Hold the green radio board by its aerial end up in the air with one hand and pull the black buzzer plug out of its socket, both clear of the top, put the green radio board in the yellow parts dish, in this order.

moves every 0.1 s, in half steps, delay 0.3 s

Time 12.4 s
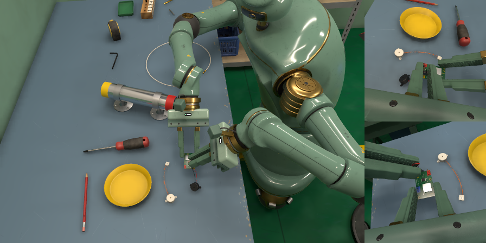C551 R494686376498566425400500502029e495660489 L497681369423564500500500600010e601673345

hold
R502498504
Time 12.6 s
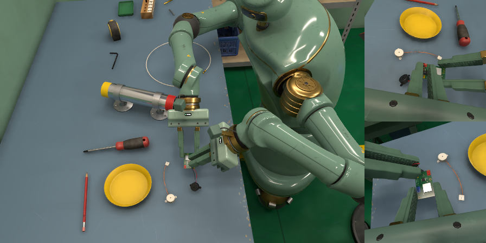C551 R494686376498566425400500502029e495660489 L497681369423564500500500600010e601673345

R501498522500498500500
R499496537500492500500 L501498498500498500500
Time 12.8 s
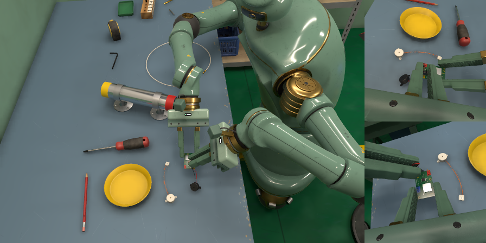C551 R494686376498566425400500502029e495660489 L497681369423564500500500600010e601673345

R497494545500480500500 L505502491501490498500
R499494541501468498500 L507508483500482496500
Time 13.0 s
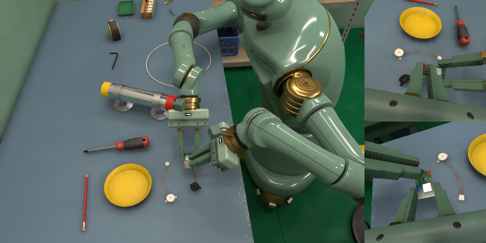C551 R494686377498566425400500502029e494660491 L497681369423564500500500600010e601673345

R497492540501462498500 L507518483500472496500
R495488539500462500500 L503528488501466494500
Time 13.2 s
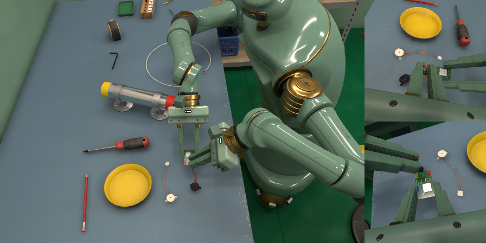C551 R494686380500566425400500500029e492660493 L497681369423564500499500600010e601673345

R492486537500462500500 L499534495501464494500
R490486536500462500500 L496536500501462494500
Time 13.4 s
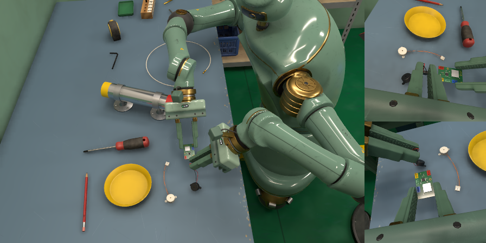C551 R494685384508566426401500490029e489661497 L498682367424565495493500600010e601673345

R489486535500460500500 L495534504501462494500
R487484534500462500500 L495532509499464495500
